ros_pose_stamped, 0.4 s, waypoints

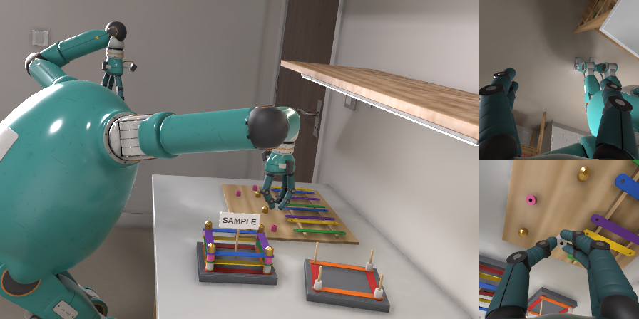R 463 -314 75, 0 0 -100, 100 -1 0, 4, tips 0 -11 145, 12 10 147, -12 11 147. L 265 390 236, 0 -1 -100, 0 -100 1, 126, tips 0 75 145, 12 -74 147, -12 -74 147. Base. Camera -433 -1338 537, 58 78 -25, 82 -57 11
right_pose: {position: {x: 0.4632, y: -0.3142, z: 0.0747}, orientation: {x: 0.711, y: 0.704, z: 0.001, w: 0.001}}
right_gripper: {position: 0.0041}
right_thumb: {thumb_x: 0.0000, thumb_y: -0.0106, thumb_z: 0.1451}
right_index: {index_x: 0.0115, index_y: 0.0098, index_z: 0.1468}
right_middle: {middle_x: -0.0115, middle_y: 0.0114, middle_z: 0.1466}
left_pose: {position: {x: 0.2646, y: 0.3902, z: 0.2356}, orientation: {x: 1.000, y: -0.001, z: -0.002, w: 0.005}}
left_gripper: {position: 0.1261}
left_thumb: {thumb_x: 0.0000, thumb_y: 0.0751, thumb_z: 0.1454}
left_index: {index_x: 0.0115, index_y: -0.0740, index_z: 0.1466}
left_middle: {middle_x: -0.0115, middle_y: -0.0740, middle_z: 0.1466}
base: {forward: 0.0000, left: 0.0000, turn_left: 0.000}

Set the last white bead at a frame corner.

right_pose: {position: {x: 0.4206, y: -0.4673, z: 0.0972}, orientation: {x: 0.710, y: 0.704, z: 0.009, w: 0.011}}
right_gripper: {position: 0.0000}
right_thumb: {thumb_x: 0.0000, thumb_y: -0.0030, thumb_z: 0.1411}
right_index: {index_x: 0.0115, index_y: 0.0031, index_z: 0.1445}
right_middle: {middle_x: -0.0115, middle_y: 0.0047, middle_z: 0.1445}
left_pose: {position: {x: 0.2645, y: 0.3900, z: 0.2359}, orientation: {x: 1.000, y: -0.001, z: -0.001, w: 0.005}}
